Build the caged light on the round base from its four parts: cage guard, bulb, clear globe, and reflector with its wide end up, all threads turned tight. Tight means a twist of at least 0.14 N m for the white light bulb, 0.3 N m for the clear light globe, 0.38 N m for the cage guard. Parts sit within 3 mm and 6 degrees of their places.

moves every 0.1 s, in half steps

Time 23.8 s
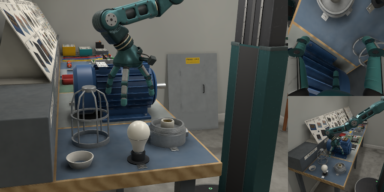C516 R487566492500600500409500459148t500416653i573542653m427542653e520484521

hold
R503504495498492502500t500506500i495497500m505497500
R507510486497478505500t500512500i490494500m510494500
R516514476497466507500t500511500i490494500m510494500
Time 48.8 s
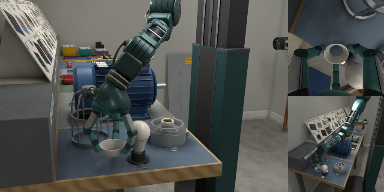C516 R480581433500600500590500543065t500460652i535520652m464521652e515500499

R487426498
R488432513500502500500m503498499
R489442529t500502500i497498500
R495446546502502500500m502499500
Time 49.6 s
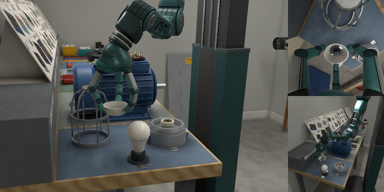C516 R481561448500600500591500541065t500460653i535520653m464521653e520509517

R555506558500498500500
R547512544t500500499m501500500
R536514527502498500500i499500500
R519508513
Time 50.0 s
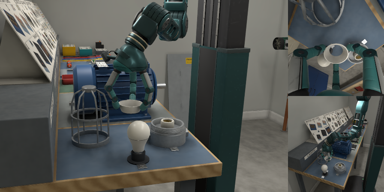C516 R491563458499600500590501543066t500459652i536521653m464521653e525512528

Rt500503500i497498499m503498499
Ri496498499m504498499
Rt500504500i495497499
R500500500i496498499 B499500500
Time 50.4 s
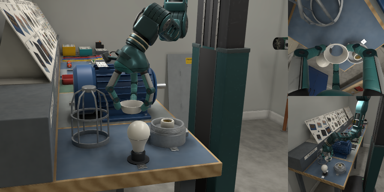C516 R491563458500600500590500543064t500460652i535520652m464521652e526512528

Rt500502499i497498499 B491500500
Ri498499500m502499500 B476500500
Rt500501500 B460500500
B449500500
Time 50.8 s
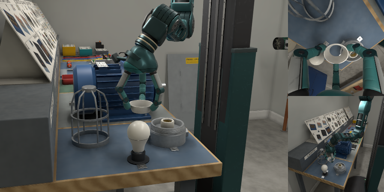C516 R500563462500600501590499543065t500460652i535520653m464521653e533512532

Rt500503500i496498499m504498499 B447500501
B452500501
Rt500502499i497499499m503498499 B465500500
R489504496500500498500t500501500i499499500m501499500 B482500500
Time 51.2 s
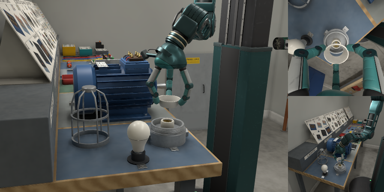C516 R519562470499600500590501543065t500460652i535520652m464521652e551512540

hold
Ri498499500
hold
hold
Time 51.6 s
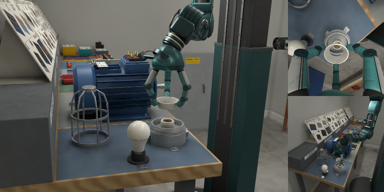C516 R517563469500600500590500543065t500460653i535520653m464521653e552512540

Ri499500500
Rt500501500m501499500
hold
hold
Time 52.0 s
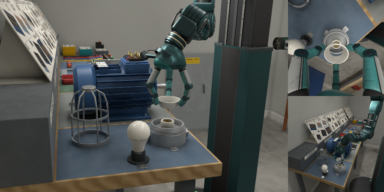C516 R518563470500600500590500543066t500460653i536521653m464521653e552512540

hold
Rm501500500
R502506502
R502524502
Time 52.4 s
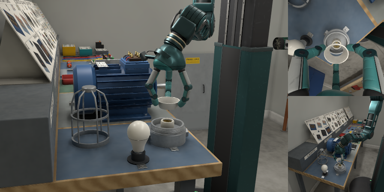C516 R518564470500600500590500543066t500460653i536521653m463521653e552512540

R502536502t500500499
R500532502
R500520500
R500510500t500503500i497499499m503498499
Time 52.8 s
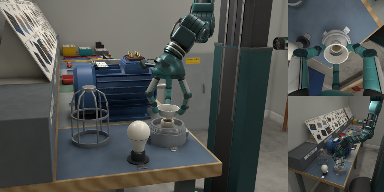C516 R518570470500600500590500543066t500459652i536521653m464521653e552512541

Rt500504500i496498499m505497499
Ri496498499
Rm504498499
R500500500t500502499m503498499
Rt500501500i498499500m502499500
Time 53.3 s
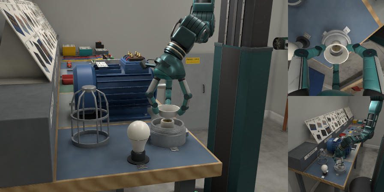C516 R518570470500600500590500543064t500461652i535520652m464521652e552512541

R500506500m501499500
R500518502t500501500i499500500
R500530500t500501500
R498538500m501499500
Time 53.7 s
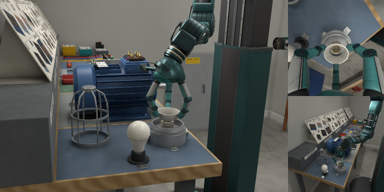C516 R518573470500600500590500543065t500460653i536521653m464521653e552512541

R498536500
R498524500
R500512500i499500500
Rm501500500
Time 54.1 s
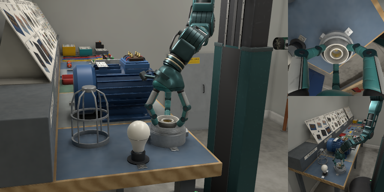C516 R518579470500600500590500543065t500461653i536521653m464521653e552512540

Rt500499500
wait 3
R500500500i499500500
Ri501500500m499500500
Rt500498500i502501500m498501500
Rt500497500i503501500m497502500
Rt500496500i503502500
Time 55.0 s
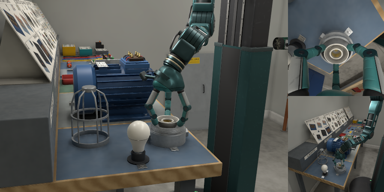C516 R518579470500600500590500543067t500460652i536521653m464521652e552512540

Rt500492500i506504500m493504500
Rt500491500i507504500m493504500
Rt500490500i507504500m492505500
Rt500496500i507504500m492505500
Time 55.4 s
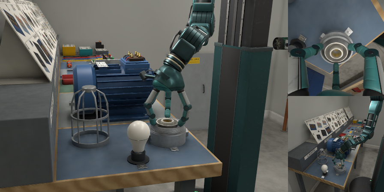C516 R518578470500600500590500543075t500451652i539522652m462522652e552512540

R500502500t500501500i507504500
R500500502i507504500m492505500
R500492500m498501500
R495476495i506503500m503498500
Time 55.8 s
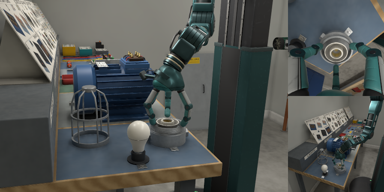C516 R518578470500600500590500543085t500452652i544526652m454527652e552512540

R488460480498498502500i499500500m505497500
R476450464498496502500i496498500
R467448449498496502500
R458448435498496502500
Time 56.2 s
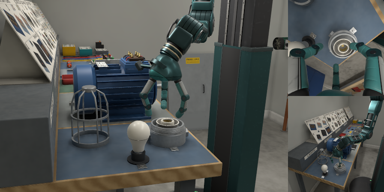C516 R513568463499600499590502545080t500452652i543525652m459524652e550511535

R455456429500496502500i498499500
R451464426500496502500
R453474428500496500500
R456486431500496498500
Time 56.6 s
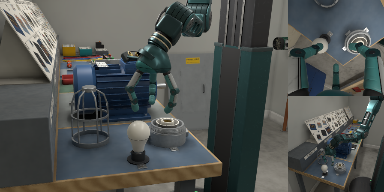C516 R504561449498600499588502547079t500452652i541524652m459524652e544505519

R462494440500496498500
R468500453500496498500
R479502467
R489502484
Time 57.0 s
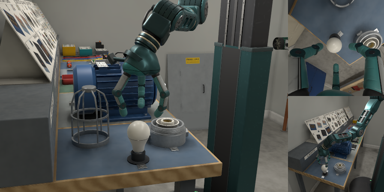C516 R498561438500600500587500549079t500452652i541524652m459524652e538498508

R497502495500500500500
R500502500
hold
hold
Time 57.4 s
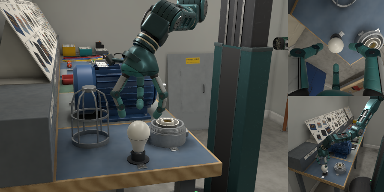C516 R497561438500600500587500549079t500452652i541524652m459524652e537497507

R498516500
R498532500
R498546500
R498548498
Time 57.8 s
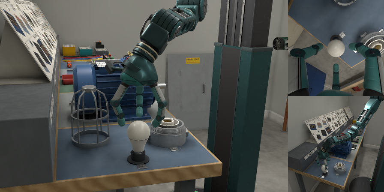C516 R497568438500600500587500549079t500452652i541524652m459524652e537497506

R498546500
R500538500
R500524500
R500510500
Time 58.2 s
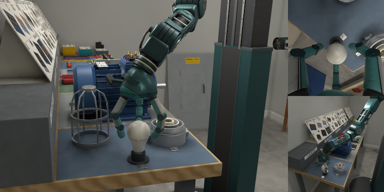C516 R497575437500600500587500549079t500452652i541524652m459524652e536495504

hold
R500500500
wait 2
R500500500500498500500t500502500i498499500m502499500
Rt500508500i493496500m507496500
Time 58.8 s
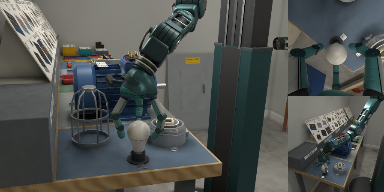C516 R497575437500600500587500550077t500453652i540523652m460523652e536494504

R500500502500498500500t500512500i490494500m510494500
R500500502500498500500t500512500i490494500m510494500
hold
Rt500504499i495497499m505497499
R500500500500498500500t500507498i489494497m510494497
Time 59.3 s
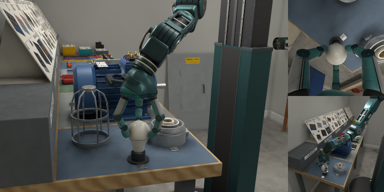C516 R497575438500600500586500551055t500465652i531518652m469518652e536495504

Rt500512496i483490494m516491494
R502488498t500512496
R502476498
R498462502500498500500
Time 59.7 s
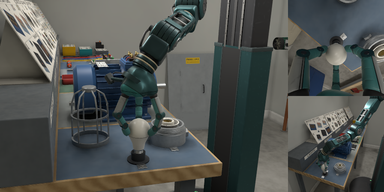C516 R497573437500600500586500552053t500466652i530517652m470517652e536496505

R494452511500496500500
R487452525
R478458535500496500500
R474464542
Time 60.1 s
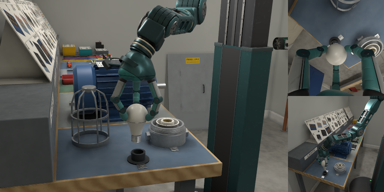C516 R494563442499600500584501554053t500466652i530517652m470517652e537500511

R471466547502496500500
R471472547
R472476544500498500500
R477482539500498500500
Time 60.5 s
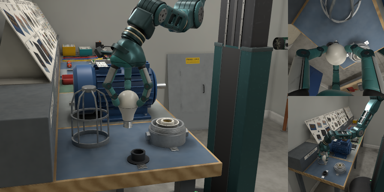C516 R488557451499600500583501555053t500466652i530517652m470517652e536503518

R480484533
R487492519
hold
R500500500
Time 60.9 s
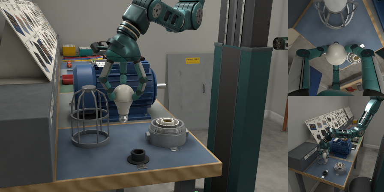C516 R486555455499600500583501556053t500466652i530517652m470517652e536504521

hold
B499500500
B491500500
B477500500
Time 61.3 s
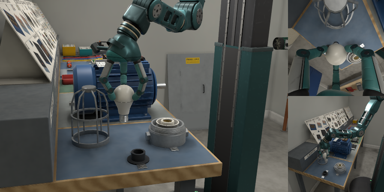C516 R486555455500600500583500556053t500466652i530517652m470517652e537504521

B461500500
B450500500
B443500500
B444500500
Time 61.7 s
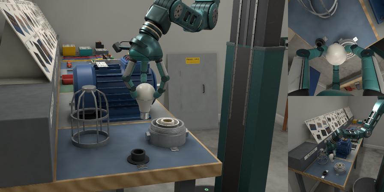C516 R504555463500600500583500556053t500466652i530517652m470517652e554504529

B451500500
B464500500
B480500500
hold
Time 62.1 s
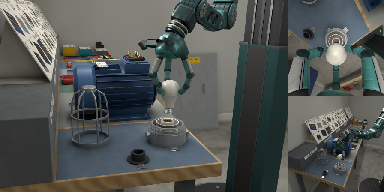C516 R519555470499600500583501556053t500466652i530517652m470517652e568504535

hold
hold
hold
hold
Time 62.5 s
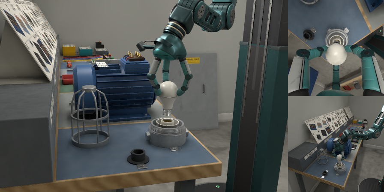C516 R517556470500600500583500556053t500466652i530517652m470517652e568504535

hold
hold
hold
hold
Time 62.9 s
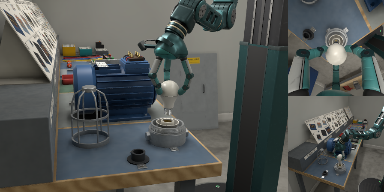C516 R518555470499600500583501556053t500466652i530517652m470517652e568504535

R500500500
hold
hold
hold
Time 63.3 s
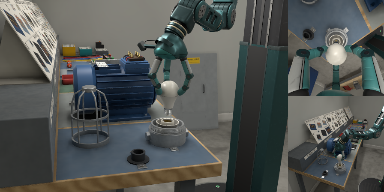C516 R518555470499600500583500556053t500466652i530517652m470517652e568504535

hold
hold
R500510500
R502522500
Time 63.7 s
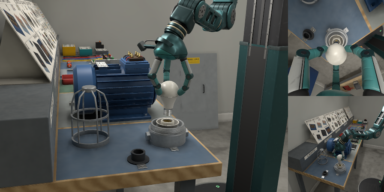C516 R518556470499600500583501556053t500466652i530517652m470517652e568504535

R502528502
R500526500
R500522500
R498518500
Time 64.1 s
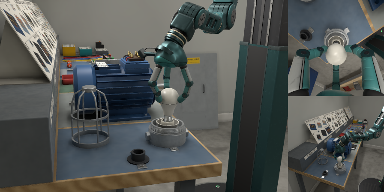C516 R518561470499600500583500556053t500466652i530517652m470517652e568504536

R500512500
R500508500500502500500
R502504498498516500500
R502504498500534500500
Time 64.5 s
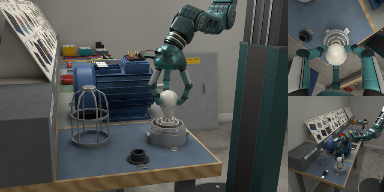C516 R518563470499600500585501553052t500466652i530517652m470517651e568504535

R502504498500560500500
R502504498500580500500
R502504498500588500500
R502504498500590500500
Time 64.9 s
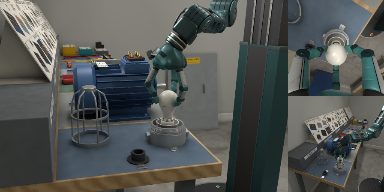C516 R518563470499600500600501506052t500466652i530517652m470517651e567501529

R502504498500592500500
R502504498500592500500
R502504498500592500500
R502504498500588500500
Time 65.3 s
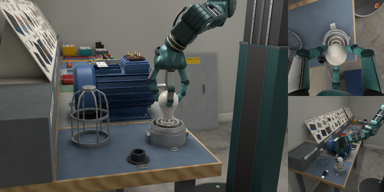C516 R518563470499600500584500445052t500466652i530517652m470517651e563492518

R501504496500578500500
R501504496500562500500m514491496
R502502498500536500500i485490494m513491496
Ri485490494m513491496
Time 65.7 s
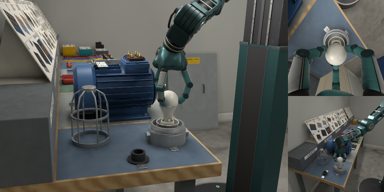C516 R518563470499600500553501415052t500466652i530517652m470517652e557482509

R502502498500504498500i485490494m514491495
Ri486490495m514491496
Ri486490495m514491496
Rt500509498i489492496m510493497
R502504498500498500500t500503499i496497499m504497499
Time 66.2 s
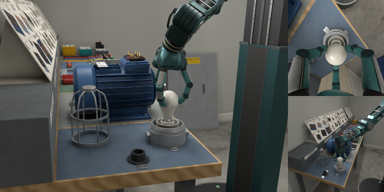C516 R518563470500600500552500414052t500466652i530517652m470517652e556481509

Rt500499500i501500500m499500500
R502502498498498498500t500499500m499501500
R502502498495496497500t500498500i501501500m498501500
R500500500491494494500t500498500i502501500m498501500
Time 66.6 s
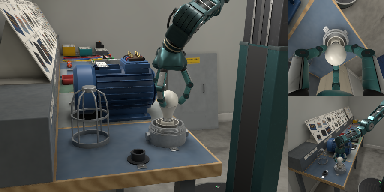C516 R518563470500600499553499415056t500463652i531518652m469518652e557483510

R498498502486490491500t500496500i504503500m496502500
R497496505484484489500t500496500m496502500
R497496505484476489500i504502500
R496498503490460492500m498501500
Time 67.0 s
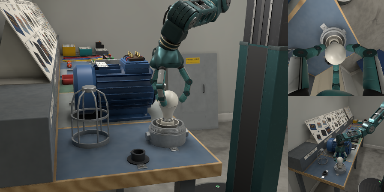C516 R518563470508599489562486423065t500458652i535520652m465520652e558490518

R498500500497448496500
R500500498500440500500
R500500498500440500500
R500500500500442500500i500500501
